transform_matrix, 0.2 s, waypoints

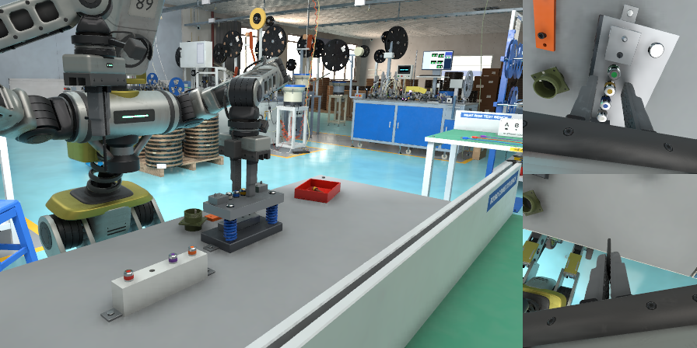R 374 -229 1051, 0 0 -100, 51 -86 0, 5. L 456 46 903, 0 0 -100, 100 0 0, 32. Base. Camera 1032 -566 1143, -63 74 -24, 75 66 2
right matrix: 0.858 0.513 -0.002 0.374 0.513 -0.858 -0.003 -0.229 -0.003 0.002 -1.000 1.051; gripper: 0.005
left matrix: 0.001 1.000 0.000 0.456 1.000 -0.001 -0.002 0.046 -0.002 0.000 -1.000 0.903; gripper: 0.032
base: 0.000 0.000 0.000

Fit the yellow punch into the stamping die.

right gripper: 0.000
left matrix: 0.002 1.000 -0.001 0.452 1.000 -0.002 -0.003 0.048 -0.003 -0.001 -1.000 0.918
